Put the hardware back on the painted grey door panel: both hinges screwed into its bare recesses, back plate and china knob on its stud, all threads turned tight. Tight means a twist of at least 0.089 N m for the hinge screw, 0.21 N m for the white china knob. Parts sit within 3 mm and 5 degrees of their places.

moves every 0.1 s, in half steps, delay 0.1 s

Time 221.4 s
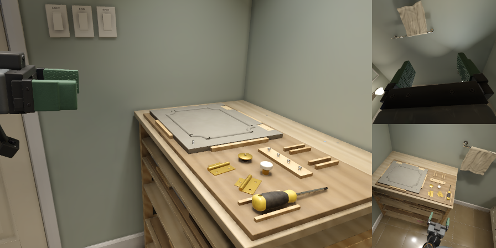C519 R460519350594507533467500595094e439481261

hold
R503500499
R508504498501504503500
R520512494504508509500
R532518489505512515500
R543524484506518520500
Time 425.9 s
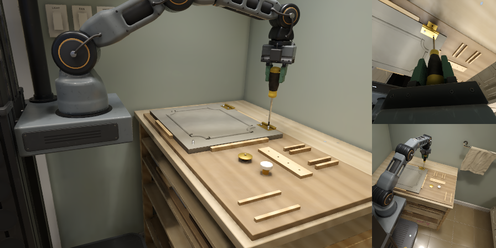C519 R575538471499600500595500468032e493476455

R502498501503394499500
R502500501502400501500
R502506501500438500500
R501512503500476500500
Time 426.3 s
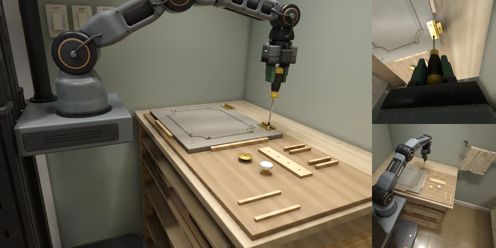C519 R575538471500600500594500534032e493477455

R500508500
hold
hold
R498504499500548500500
R497504498498596499500
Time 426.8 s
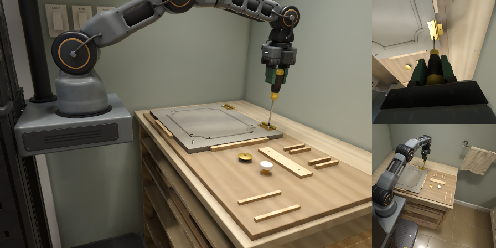C519 R575539471500600500595500532032e493477455

R497504498498614499500
R498504499500616500500
R498504499499616502500
R497504501497616501500
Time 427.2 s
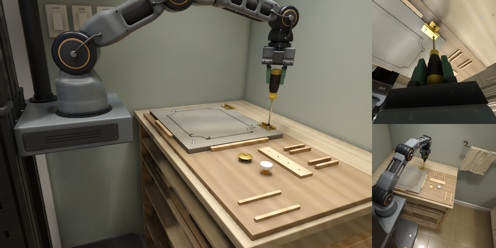C519 R574539471500600500587500451032e493476455

R497504501498616499500
R497504501498616499500
R497504501499616502500
R499504502499614502500
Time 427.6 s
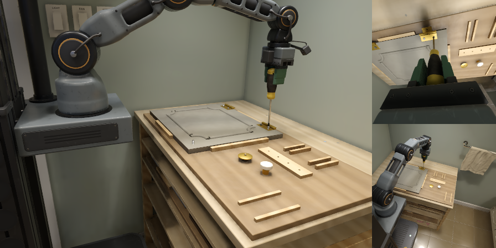C519 R574539471500600500520500402032e492475455

R499504502497614501500
R499504502497614501500
R499504502498616499500
R499504502498618499500
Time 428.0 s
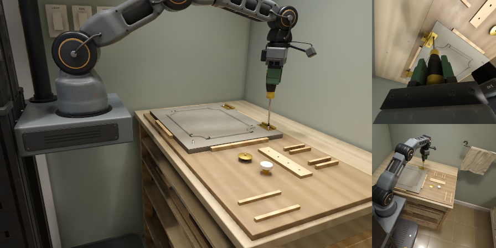C519 R574539472500600500439500421032e492475455

R502504501499614502500
R502504501499614502500
R500504500499616502500
R500504500497614501500
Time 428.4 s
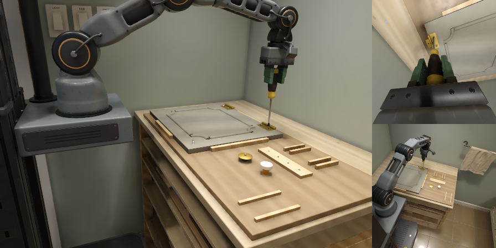C519 R574539472500600500400500495032e493476455

R502504501497614501500
R501504498499614502500
R501504498499614502500
R501504498499608502500
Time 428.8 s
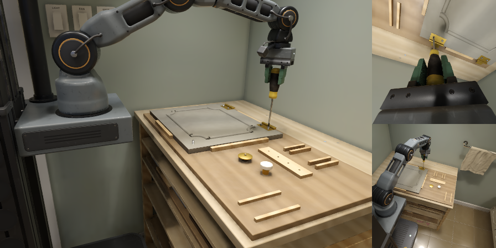C519 R575539472500600500431500572032e493477455

R500498500499566502500
R500492500500518500500
R497490501500466500500
R497494501500426500500
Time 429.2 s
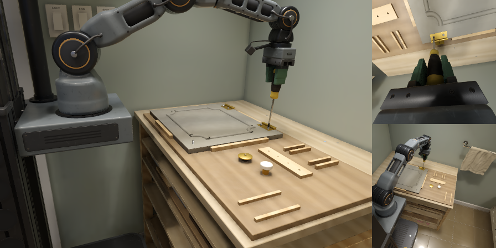C519 R575538472500600500459500591032e493477455

R497498501502402501500
R497500501502390501500
R497498501502384501500
R498498499502386501500
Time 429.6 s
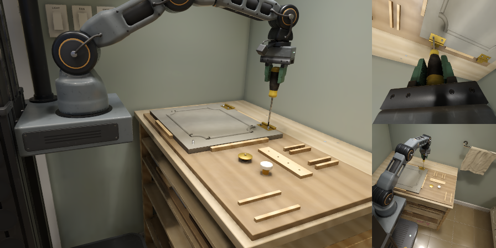C519 R574538472500600500408500539032e493476455

R498500499502386501500
R497500498503384499500
R498500499503386499500
R499500497500384500500
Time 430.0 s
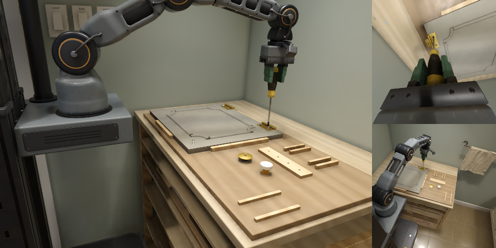C519 R574538472500600501416500445032e492475455

R500500496500384500500
R499498497502386501500
R499498497502386501500
R502500497502384501500
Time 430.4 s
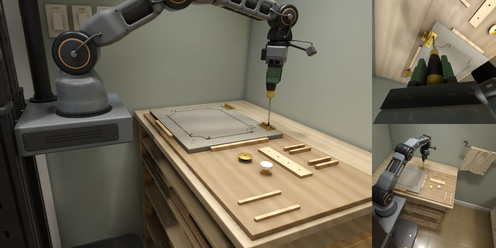C519 R574538471500600500477500403032e492475455

R502500497502384501500
R501500498502386501500
R501500498500386500500
R503500499501384498500
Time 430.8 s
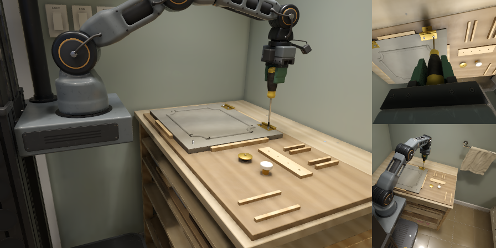C519 R574538471499600500560500420032e493476455

R502500501502384501500
R502498501502384501500
R503500502502386501500
R503500502503394499500
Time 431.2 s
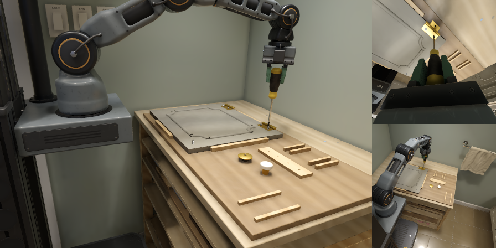C519 R575538471499600500600501506032e493477455

R502506501501434498500
R500510500500476500500
R498508499
hold
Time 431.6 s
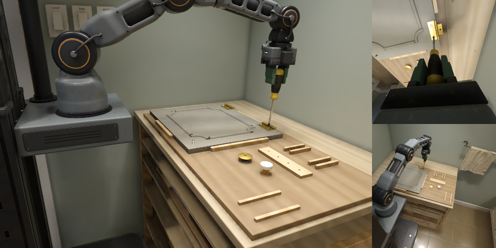C519 R575539471500600500594500535032e493477455

hold
R500504500
R500504500500508500500
R498504499500548500500
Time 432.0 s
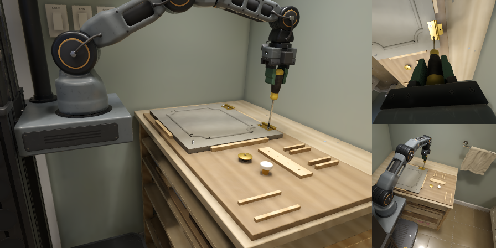C519 R575539471500600500594500535032e493477455

R498504499498592499500
R498504499497610501500
R498504499499614502500
R497504498500616500500
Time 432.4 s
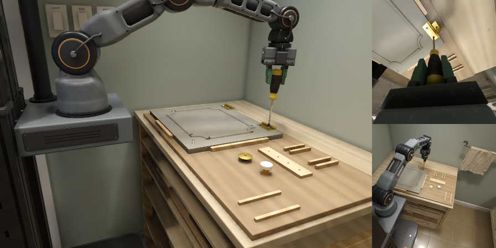C519 R575539471500600500596500471032e493476455

R496504500498616499500
R497504501497614501500
R499504502497616501500
R497504501499614502500
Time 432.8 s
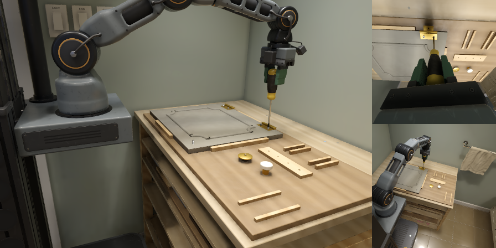C519 R574539471500600500540500408032e492476455

R497504501498614499500
R499504502497614501500
R499504502499616502500
R499504502499614502500
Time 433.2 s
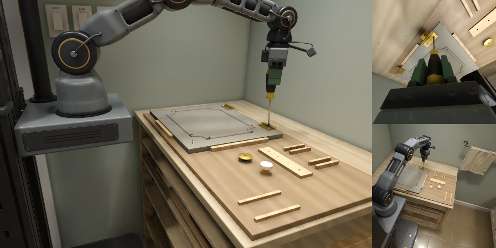C519 R574539472500600500457500410032e492475455

R499504502497616501500
R501504503497614501500
R500504500499612502500
R500504500500616500500
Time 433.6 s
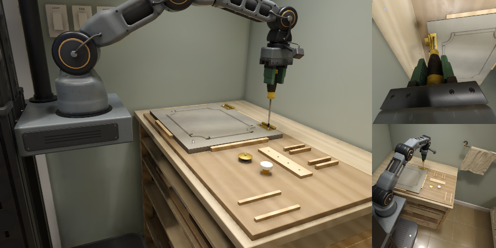C519 R574539472500600500401500484032e493476455

R500504500499616502500
R502504501499614502500
R502504501499614502500
R501504498497612501500
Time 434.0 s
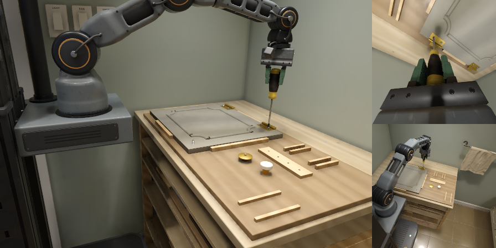C519 R575539472500600500417500556032e493477455

R501504498499606502500
R501498498499568502500
R500492500499518502500
R497490501500466500500
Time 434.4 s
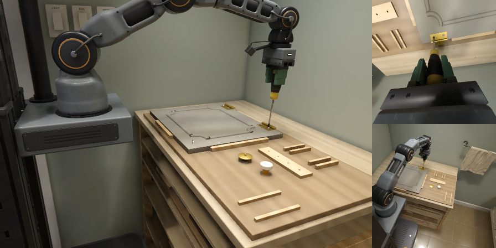C519 R575539472500600500464500593032e493477455

R497494501500424500500
R497498501502400501500
R497500501502390501500
R497500501502386501500
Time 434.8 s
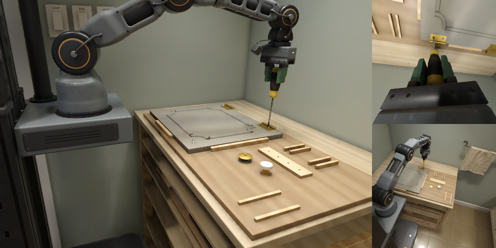C519 R574538472499600500418500557032e493476455

R498498499502386501500
R498498499502384501500
R497498498503386499500
R497500498503386499500
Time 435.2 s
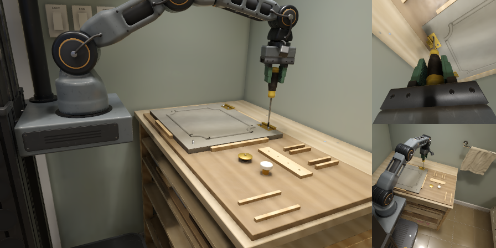C519 R574538472500600500403500475032e492475455

R499500497502384501500
R502500497502384501500
R500500496502384501500
R499500497500384500500
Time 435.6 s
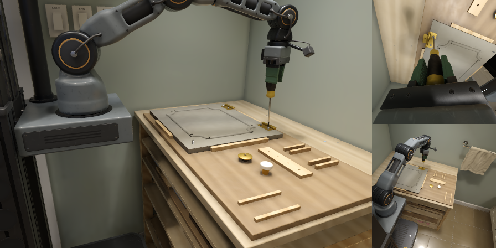C519 R574538471500600500457500410032e492475455

R501500498500386500500
R501500498502386501500
R502500497502386501500
R503498499502386501500
